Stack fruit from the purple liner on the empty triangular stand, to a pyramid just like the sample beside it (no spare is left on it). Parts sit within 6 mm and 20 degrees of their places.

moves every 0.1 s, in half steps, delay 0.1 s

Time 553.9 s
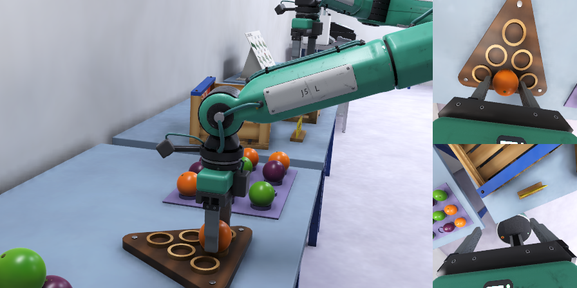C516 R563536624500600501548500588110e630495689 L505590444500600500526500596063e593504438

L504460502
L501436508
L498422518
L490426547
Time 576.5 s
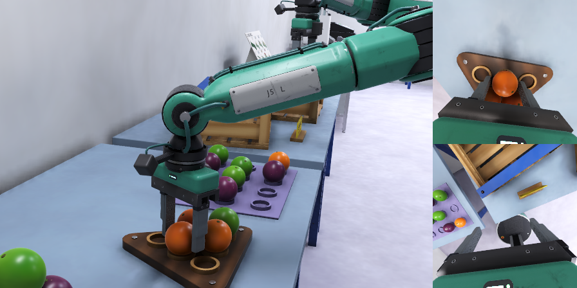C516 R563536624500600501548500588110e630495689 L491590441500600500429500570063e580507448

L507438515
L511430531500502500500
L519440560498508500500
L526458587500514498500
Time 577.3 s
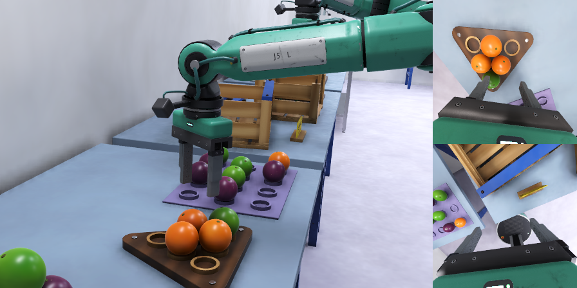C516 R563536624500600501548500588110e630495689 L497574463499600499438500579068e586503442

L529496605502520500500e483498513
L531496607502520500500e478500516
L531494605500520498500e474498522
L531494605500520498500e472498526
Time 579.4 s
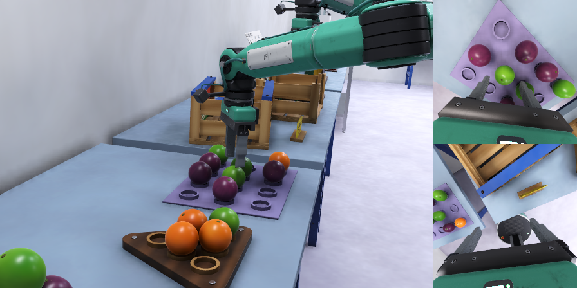C516 R563536624500600501548500588110e630495688 L513582527500600500473500596068e571505458

L502544500502500500497
L504536500
L504526500500500500497e493504509
Le491498511
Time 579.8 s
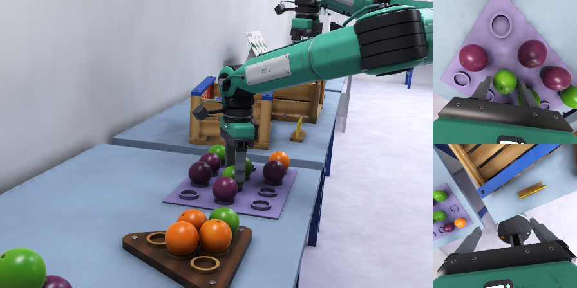C516 R563536624500600501548500588110e630495688 L513591527500600500472500596062e571507459

L502502500500500500497
hold
L502498500500500500497
hold
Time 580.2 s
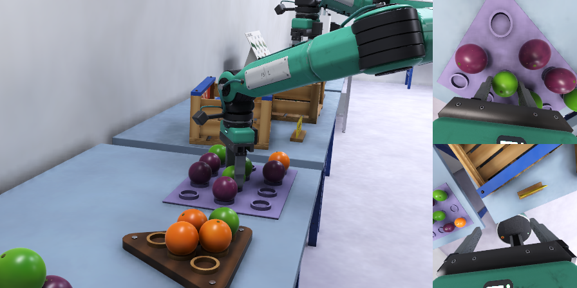C516 R563536624500600501548500588110e630496688 L513593527500600500472500596056e570507460

L502494500500500502497
L504478500
L502456500500500500497
L497432490500502500497
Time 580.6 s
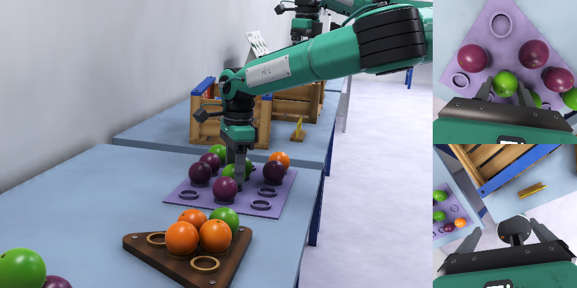C516 R563536624500600501548500588110e630496688 L513590527500600500472500596054e570507459

L490420473500504500497
L477432442500510500497
L466454415500516500497
L459476398500522500497
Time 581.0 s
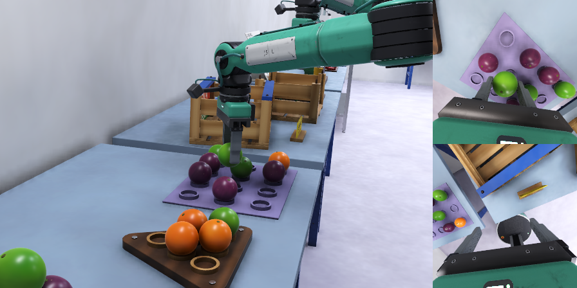C516 R564536624500600501548500588110e630495688 L510577518500600501477499597053e574504455

L455488394498524500497e516492481
L457494396498522502500
L457494398500522502497
L457496396500524500500
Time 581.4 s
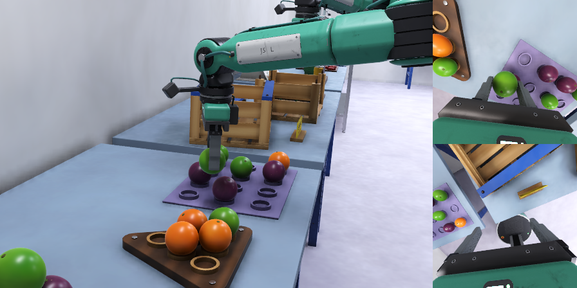C516 R563536624500600501548500588110e630495688 L500575496500600501493499600053e578502450

L457494394498524500500
L457494396498524502500
L457496394498524502500
L457496396500524502500e478498520
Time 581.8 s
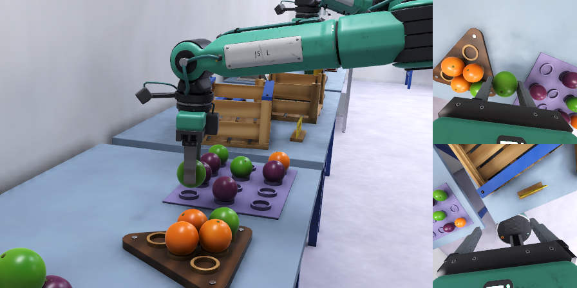C516 R563536624500600501548500588110e630495689 L491575474500600501510499599053e579503449

L459500400500522502500
L464510412498516502500
L472526433498510502500
L483534460
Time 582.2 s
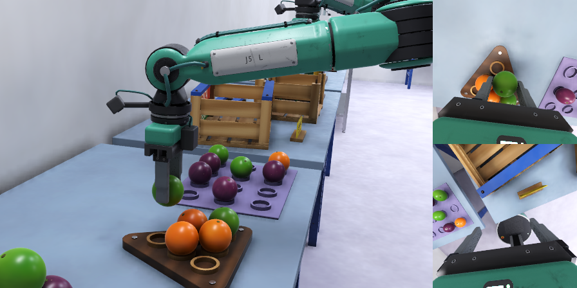C516 R563536624500600501548500588110e630495689 L483577454500600501524499597053e575504453

L495532484
L502518498498500500500
hold
hold
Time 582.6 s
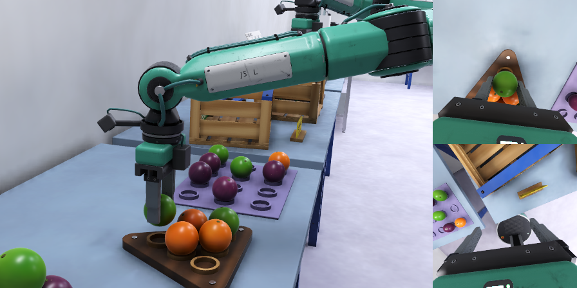C516 R563536624500600501548500588110e630495689 L481583450500600500525500597053e572507457

hold
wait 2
L504496504
hold
hold
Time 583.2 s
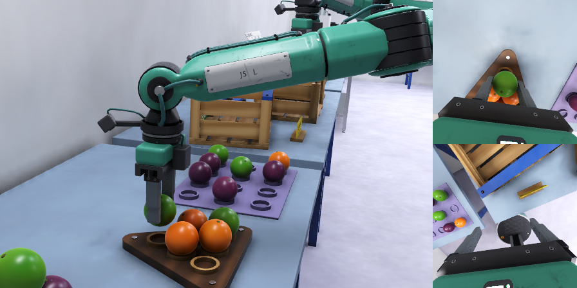C516 R563536624500600501548500588110e630495689 L481583451500600500525500597053e572507457

hold
L506512501
L508526501
L506530501
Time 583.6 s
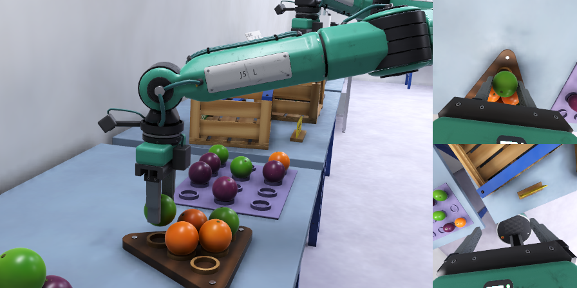C516 R563536624500600501548500588110e630495689 L481584451500600500525500597053e572508457

L504524500500500502500
L504512500
L506504501500500500510
hold
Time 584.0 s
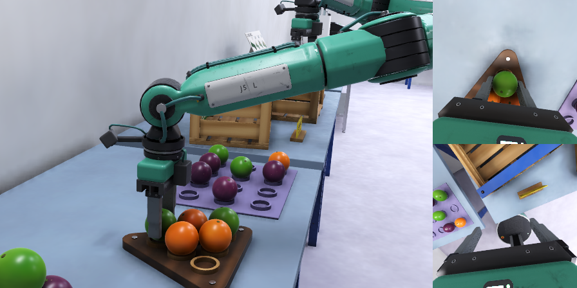C516 R563536624500600501548500588110e630495689 L481589451500600500525500597053e572510458

hold
L502496500
hold
hold
